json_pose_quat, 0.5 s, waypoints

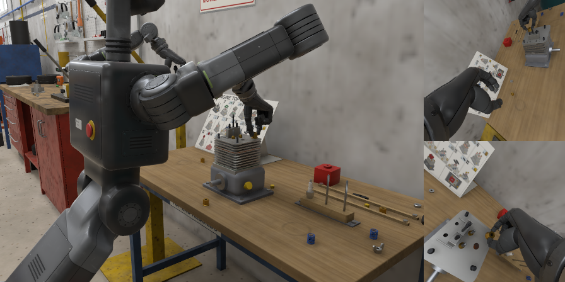R 457 -53 973, 0 0 -100, 100 10 0, 8, tips 15 30 124, 16 63 126, 6 43 74, -10 40 66, -21 39 59. L 409 362 1114, -1 0 -100, -75 67 0, 26, tips 15 -26 124, 24 -67 126, 7 -68 125, -10 -41 66, -21 -40 59. Base. Camera -352 -892 1233, 58 78 -24, 80 -60 -1
{"right": {"position": [0.457, -0.053, 0.973], "rotation": [0.001, 0.671, 0.741, 0.000], "gripper": 0.008, "thumb": [0.015, 0.030, 0.124], "index": [0.016, 0.063, 0.126], "middle": [0.006, 0.043, 0.074], "ring": [-0.010, 0.040, 0.066], "little": [-0.021, 0.039, 0.059]}, "left": {"position": [0.409, 0.362, 1.114], "rotation": [0.003, 0.409, -0.912, 0.001], "gripper": 0.026, "thumb": [0.015, -0.026, 0.124], "index": [0.024, -0.067, 0.126], "middle": [0.007, -0.068, 0.125], "ring": [-0.010, -0.041, 0.066], "little": [-0.021, -0.040, 0.059]}, "base": [0.000, 0.000, 0.000]}

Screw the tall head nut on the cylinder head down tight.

{"right": {"position": [0.457, -0.051, 0.971], "rotation": [-0.002, 0.883, 0.469, -0.001], "gripper": 0.000, "thumb": [0.017, 0.047, 0.118], "index": [0.019, 0.044, 0.119], "middle": [0.006, 0.044, 0.071], "ring": [-0.010, 0.040, 0.063], "little": [-0.020, 0.039, 0.056]}, "left": {"position": [0.409, 0.363, 1.113], "rotation": [0.004, 0.409, -0.912, 0.001], "gripper": 0.027}}
